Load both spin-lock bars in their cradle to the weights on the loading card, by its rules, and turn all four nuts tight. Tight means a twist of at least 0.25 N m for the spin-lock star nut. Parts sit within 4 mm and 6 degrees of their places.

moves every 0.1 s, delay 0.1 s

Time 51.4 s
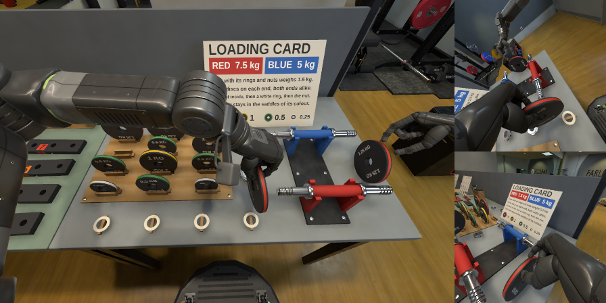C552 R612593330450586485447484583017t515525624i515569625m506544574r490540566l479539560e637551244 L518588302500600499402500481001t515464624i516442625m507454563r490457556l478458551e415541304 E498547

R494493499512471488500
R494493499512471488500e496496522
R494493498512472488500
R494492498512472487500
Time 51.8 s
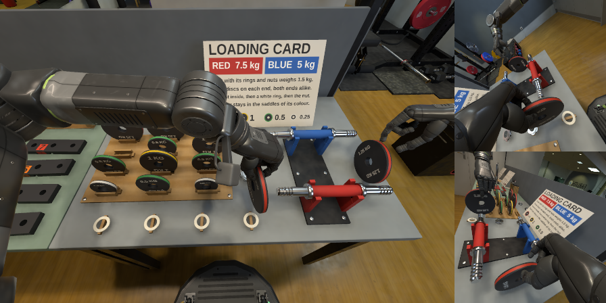C552 R611591329472595484417484553017t515525624i515569625m506544574r490540566l479539560e635550252 L518588302500600499402500481001t515464624i516442625m507454563r490457556l478458551e415541304 E498547

R494493498512471487500
R494494498511472488500
R494494499510474490500
R495496499508479492500
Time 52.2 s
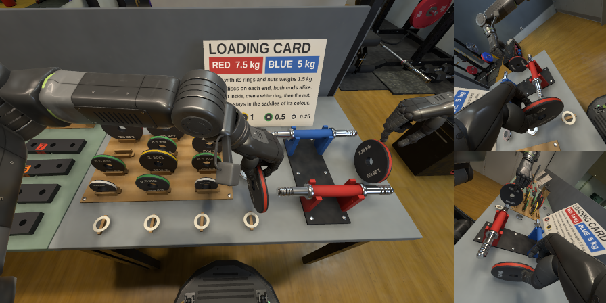C552 R610589329492599493401493515017t515525624i515569625m506544574r490540566l479539560e633549257 L518588302500600499402500481001t515464624i516442625m507454563r490457556l478458551e415541303 E498547

R496497499506486494500
R498498499504493496500
hold
R499498499500499500500
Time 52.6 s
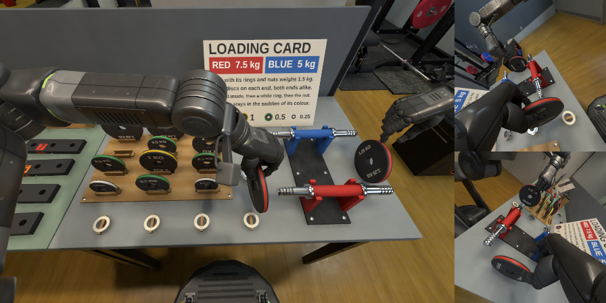C552 R609589330500600501400500497017t515525624i515569625m506544574r490540566l479539560e633549258 L518588302500600499402500481001t515464624i516442625m507454563r490457556l478458551e415541303 E498547

hold
hold
R499503498
R499508498500501500500
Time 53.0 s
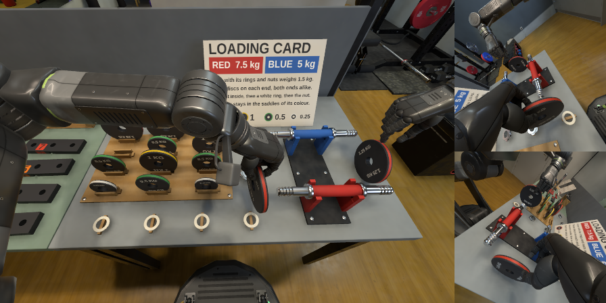C552 R609589330500600500400500497017t515525624i515569625m506544574r490540566l479539560e633549259 L518588302500600499402500481001t515464624i516442625m507454563r490457556l478458551e415541303 E498547

R499518497500502500500
R499524497
R500526497500502500500
R500522498t500503500i500498500
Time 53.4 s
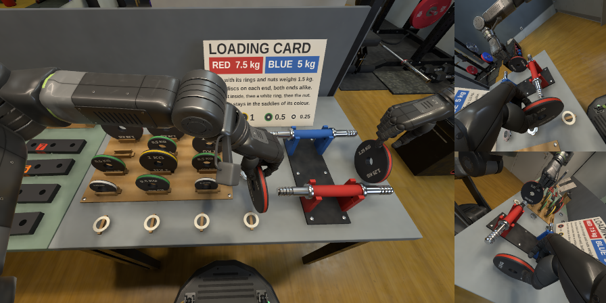C552 R609597330500600500400500499017t515525624i515569625m506544574r490540566l479539560e633551257 L518588302500600499402500481001t515464624i516442625m507454563r490457556l478458551e415541303 E498547

R500515498t500505500i500496500
R499508498i500496500
Rt500504500i500495500
Rt500504500i500495500
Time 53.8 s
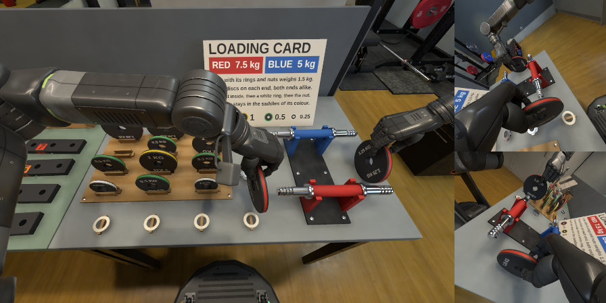C552 R609603329500600500400500500011t515529624i515566625m506543574r490540566l479539560e633552257 L518588302500600499402500481001t515464624i516442625m507454563r490457556l478458551e415541303 E498547

Rt500504500i500495500
Rt500504500i501495500
Rt500504500i501495500
Rt500499500i501495500
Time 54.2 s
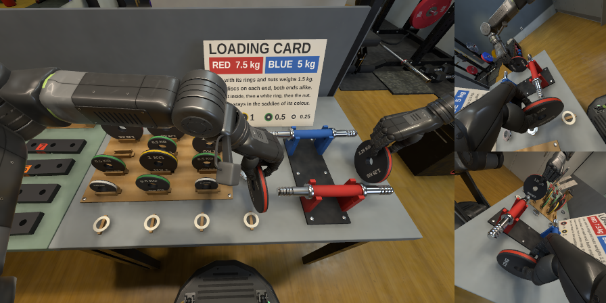C552 R609603329500600500400500500003t515533625i516560626m506543574r490540566l479539560e633552257 L518588302500600499402500481001t515464624i516442625m507454563r490457556l478458551e415541304 E498547

Rt500505498i500495498
Rt502517494i503484493m500500498r500500498l500500498
Rt503528489i505474488m500500497r500500497
Rt503530487i505472486m500500497r500500497l501500497
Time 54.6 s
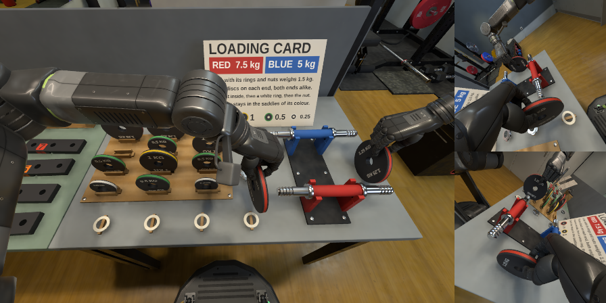C552 R609603329500600500400500500001t515535624i516558625m506544571r490540564l478539558e633552257 L518588302500600499402500481001t515464624i516442625m507454563r490457556l478458551e415541303 E498547

Rm500500497r500500497
R499497499m500500497r500500497l501501498 L499493498
R499492498t504528487i505472486m500500497r500500497l501501498 L500490499
R500485495m500500497r500500497l500500498 L504490498500502500500
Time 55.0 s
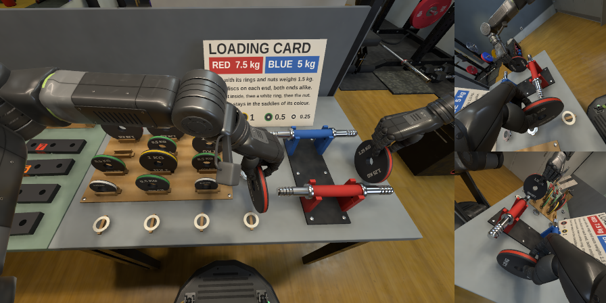C552 R610602329500600499400500500001t515535624i516558625m506544568r490540561l479540555e633552257 L518587302500600499402500481001t515464624i516442625m507454563r490457556l478458551e415541303 E498547

R502475490m500500497l500500498 L510496497500505500500
R506470482m500500497r500501497l500500498 L516507495501508500500
R510469471501499500500 L519520495501510499500
R511480462m500501497l500501498 L518524496501509499500
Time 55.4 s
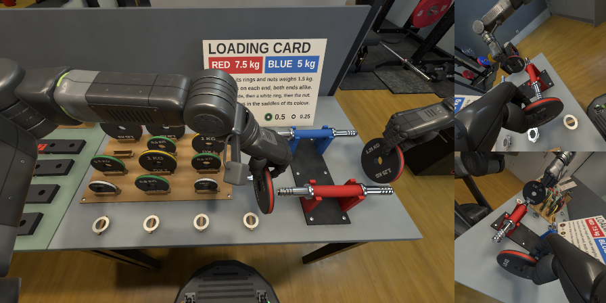C552 R612595323500600500400500499001t515536624i516558625m506544565r490541558l479540553e635550250 L524591301500600500400500490001t516464624i516442625m507454563r490457556l478458551e421544305 E498547

R508492457500498500500 L514518497500507500500
R502504457r499501499 L508508498500504500500
R495507463500499500500
R490505473
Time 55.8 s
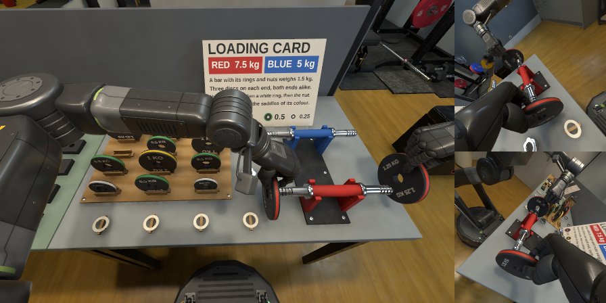C552 R614596307500600500400500498001t515535624i516558625m506545563r490542557l478541551e637549235 L528598301500600500400500497001t516464624i516442625m507454563r490457556l478458551e425548307 E498547

R488501484r500501499l500501499
R491497493500499500500
R495496497
hold
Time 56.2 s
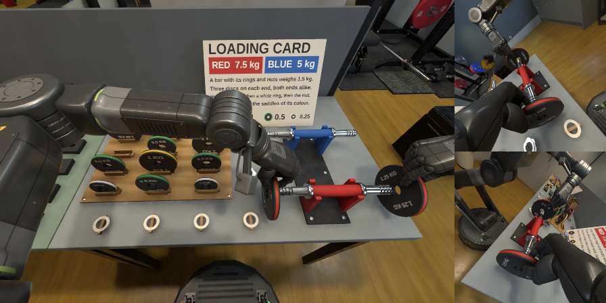C552 R611598303500600500400500497001t515536624i516558625m506545563r490542556l478542551e637549231 L528598301500600500400500497001t516464624i516442625m507454563r490457556l478458551e425548307 E498547

hold
hold
hold
R499494499
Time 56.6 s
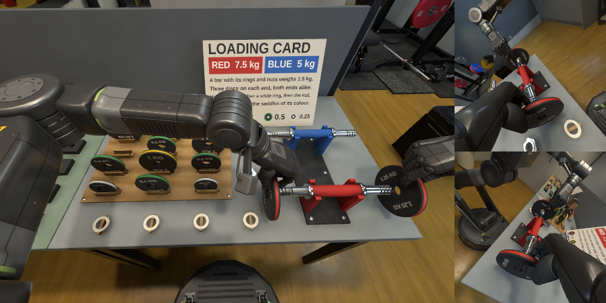C552 R611598303500600500400500497001t515536624i516558625m506545563r490542556l478542551e637549231 L528598301500600500400500497001t516464624i516442625m507454563r490457556l478458551e425548307 E498547

L497495498
hold
L497495498
hold
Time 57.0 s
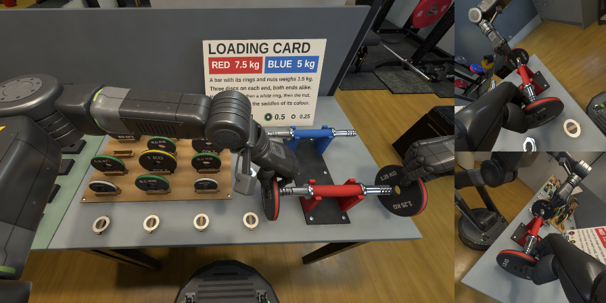C552 R611598303500600500400500497001t515536624i516558625m506545563r490542556l478542551e637549231 L527598301500600500400500497001t516464624i516442625m507454563r490457556l478458551e424548307 E498547

hold
hold
R498494499 L499495499
R496494499 L502494500
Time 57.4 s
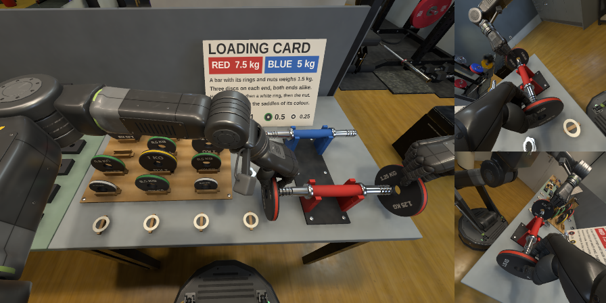C552 R611598303500600500400500497001t515536624i516558625m506545563r490542556l478542551e637549231 L527598301500600500400500497001t516464624i516442625m507454563r490457556l478458551e424548307 E498547

R494493499 L504494500
R493493498500501500500 L505494499
R493493498 L505495499
R492493498 L505495499
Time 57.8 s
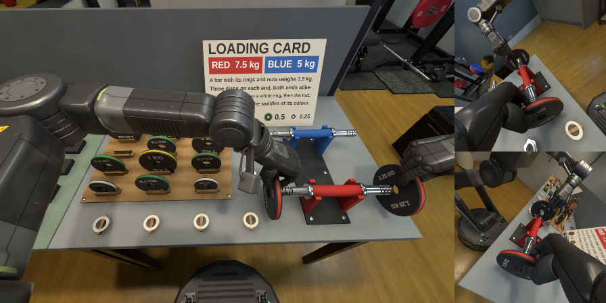C552 R609597303500600500400500498001t515536624i516558625m506545563r490542556l478542551e637549231 L530597301500600500400500497001t516464624i516442625m507454563r490457556l478458551e427548307 E498547

R492494499 L505494499
R492495499 L505495499
R493495499 L505495499
R493495498 L505495499
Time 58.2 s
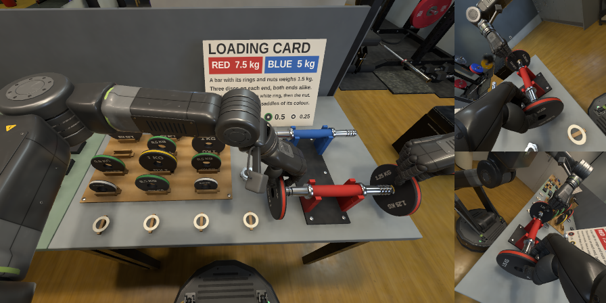C552 R606597303500600500400500498001t515536624i516558625m506545563r490542556l478542551e637549231 L532597301500600500400500497001t516464624i516442625m507454563r490457556l478458551e429548308 E498547

R494494498 L504495498
R495494498 L502494498
hold
hold
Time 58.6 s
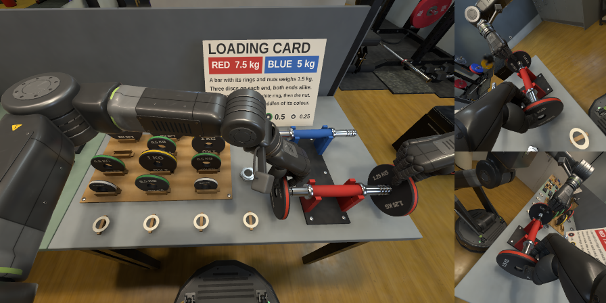C552 R605597303500600500400500498001t515536624i516558625m506545563r490542556l478542551e637549231 L533597301500600500400500497001t516464624i516442625m507454563r490457556l478458551e430548308 E498547

hold
R494495498 L504495499
R489495498 L509495499e512496502
R483495498 L516495499e519496502
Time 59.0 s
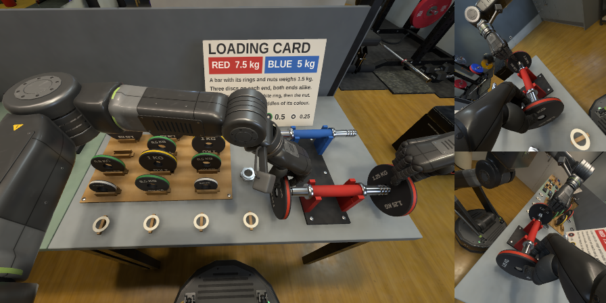C552 R603597303500600500400500498001t515536624i516558625m506545563r490542556l478542551e637549232 L535597301500600500400500497001t516464624i516442625m507454563r490457556l478458551e432548308 E498547

R479494499 L519495499e522497502
R476494498 L521495499e524498502
R475495498 L521495498e524499502
R477494498 L520494499e522498501
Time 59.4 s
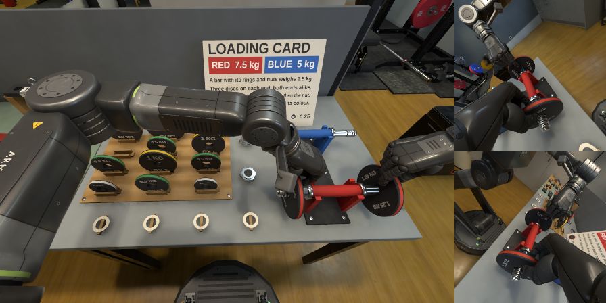C552 R595597303500600500400500498001t515535624i516558625m506545563r490542556l478542551e637549233 L543597301500600500400500497001t516464624i516442625m507454563r490457556l478458551e441548309 E498547

R480498498t504522491i504478490 L518497499t503478491i504521491e520498500
R485498498t501508498i501492498 L513498499t501492498i501507498
R490498498t500499500i500501500 L507498498t500501500i500499500
Lt500501500
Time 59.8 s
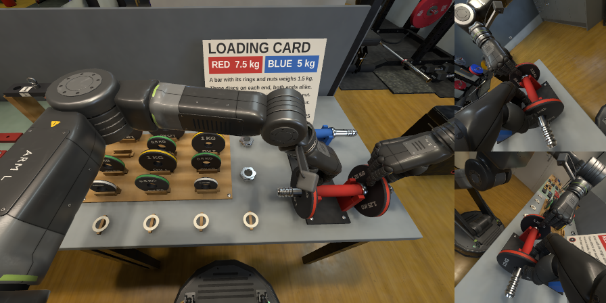C552 R589597303500600500400500498005t515532625i516558625m506545563r490542556l478542551e637549235 L550597302500600500400500497005t516468625i516441625m507454563r490457556l478458551e447547309 E498547

Rt500500499i500503500 Lt500500499i499498500
Rt500500499i500504500 Lt500500499i499497500
Rt500497499i499506500m500500502r500499502l500499501 Lt500504499i499494500m500500502r500501501l500501501
Rt500493499i499508500r500497503 Lt500509500i500492500m500499504r500501502
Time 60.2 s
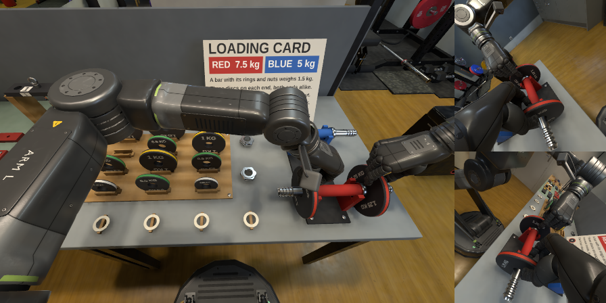C552 R589597303500600500400500498009t515529624i516562625m506545563r490542556l478542551e637549235 L550597302500600500400500497008t515469624i515438625m507454563r490457556l478458551e447547309 E498547

Rt500493500m500499507r500498506l501498505 Li500493500m500501505r500502506l501502505
Rt501496500m500499504l501499503 Lt500504500m500502507r500501504l501501504
Rm500499507r500500503l501499506 L499500500r500503504l501502504
Rt500501500m500500505r500500502 Lt500499500m500501504r500501505l501502503
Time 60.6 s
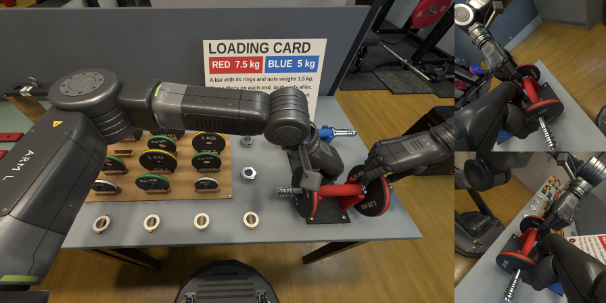C552 R589597303500600500400500498018t515524624i515569625m506544569r490540562l479540555e637549235 L550597302500600500400500497017t515476624i515431625m507456571r490459561l479461556e447547310 E498547

Rm500500505r500500502l500499504 Ll501501503
Rr500500502l500500502 Lm500500502r500499503l500500502
Rr500500502l500500501
Rr500500502 Lr500500501l500499501
R499495499 L499495499
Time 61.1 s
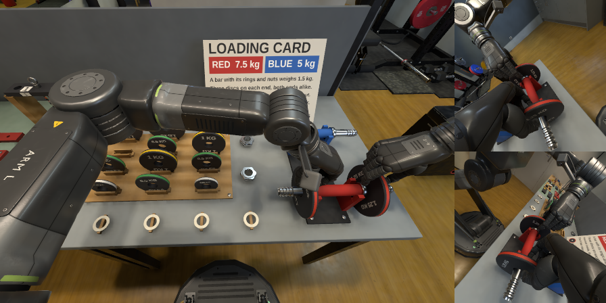C552 R589597303500600500400500498017t515524624i515569625m506543574r490540565l478539559e637549235 L550597302500600500400500497017t515476624i515431625m507457573r490460566l479462559e447548309 E498547

R499489499 L499489499
R495479501500501500500 L495479501500499499500
R489470504500503500500 L488469503500497499500
R478467508500507501500 L476465508500493500500
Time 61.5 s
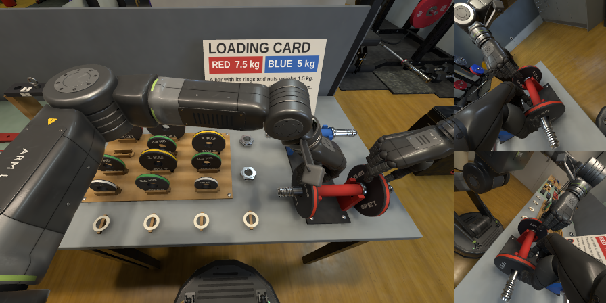C552 R587589304500600500400500500017t515524624i515569625m506543574r490540566l478539559e637549236 L547588303501600500400501494017t515476624i515431625m507457574r490460566l479461559e445544309 E498547

R466469514499511501500 L464468512500489500500e468476496
R456477518499514501500 L453475517500486500500e457481494
R449484521499516501500e495496532 L446482520500485500500e451488492
R446491522499517501500 L443488521500485500500e450495489
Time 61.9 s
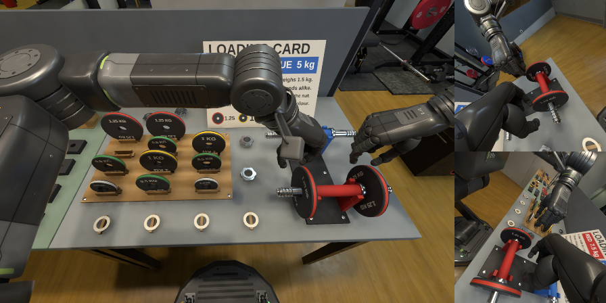C552 R570581311498600498402499520017t515524624i515569625m506543574r490540566l478539559e636549246 L529580310501600500403501475017t515476624i515431625m507457574r490460566l479461559e429538307 E498547

R445493523499517502500 L443490521500484500500e450494485
R445496522499517502500 L444492520500484501500e450494482
R445496523499518502500 L443493520500484501500
R445498522499517501500 L443494520500485500500
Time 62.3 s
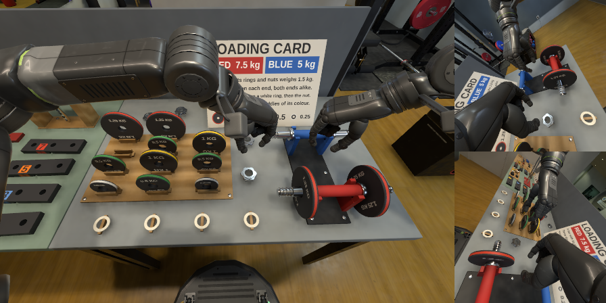C552 R551579319496600497408498539017t515524624i515569625m506543574r490540566l478539559e632546263 L510577317500600500410501457017t515476624i515431625m507457574r490460566l479461559e409536300 E498547

R445498523499517502500 L442494521500485500500
R444499523499517502500e473489545 L442495521500484500500
R445499523499518502500 L442495521500484501500
R445500522499518501500 L443495520500484501500
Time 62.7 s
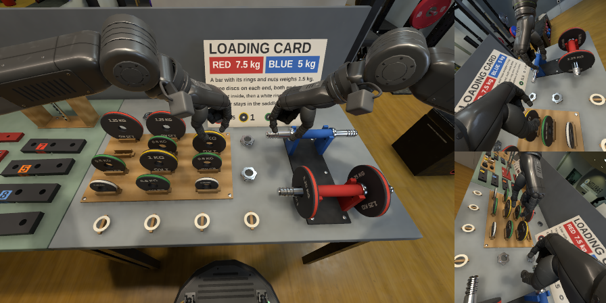C552 R527579330493600496421497562017t515524624i515569625m506543574r490540566l478539559e621542281 L484575327500600500423501437017t515476624i515431625m507457574r490460566l479461559e392538289 E498547

R445500522499518501500 L443496520500485500500e469501470
R445500523500517501500 L443497521500484500500
R446501523500517501500 L443496521500484500500
R446502522499517502500 L443497520500484501500
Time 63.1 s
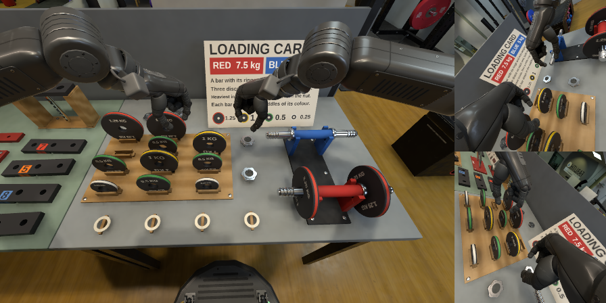C552 R505580339492600497438497578017t515524624i515569625m506543574r490540566l478539559e603539298 L462575336501600500438501421017t515476624i515431625m507457574r490460566l479461559e381539278 E498547

R447502523499518502500e445492530 L444497520500485501500
R446503523499518502500e442492526 L444498521500484500500
R447503523500518501500 L444498521500484500500
R446503522499517501500 L443498521500484500500
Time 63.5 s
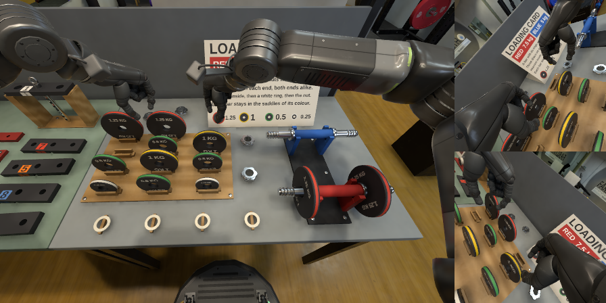C552 R483581348489599497458498591017t515524624i515569625m506543574r490540566l478539559e580536308 L439574344501600500457500410017t515476624i515431625m507457574r490460566l479461559e375541268 E498547

R447504522499517501500 L444499520500485501500e491500484
R447505523499518502500 L444499521500484501500
R448506522500518502500 L445499521501484501500
R450507521500517502500e431504497 L445501521501484500500
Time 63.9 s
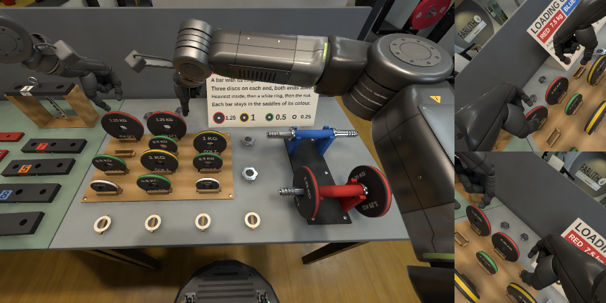C552 R462583357486599498480499598017t515524624i515569625m506543574r490540566l478539559e554537312 L417574353501600500477500403017t515476624i515431625m507457574r490460566l479461559e372542263 E498547

R454508520499515501500 L445502520500484500500
R463507517500512501500 L446503519500485501500
R476506511500509501500 L451504518500486501500
R489503506500505501500 L461505515501489501500
